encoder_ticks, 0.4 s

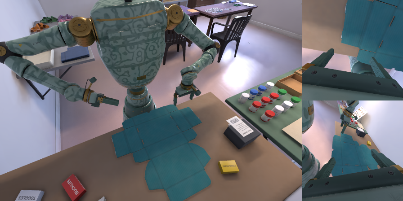R joints 57 89 -104 134 15 17 -24, 288 -193 201, 38 85 -36, 76 -7 64, 110. L joints 42 50 -70 122 86 -108 102, 326 210 75, -1 1 -100, 0 -100 -1, 110. Torso joints 380. Base. Camera 811 -208 723, -64 26 -72, 39 92 -2
2696,3062,859,3574,2224,2242,1777,110,2529,2616,1255,3441,3027,818,3206,110,380,0,0,2048

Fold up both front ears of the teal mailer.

2691,3004,900,3560,2373,2042,1940,110,2529,2616,1255,3441,3027,818,3206,110,380,0,0,2048
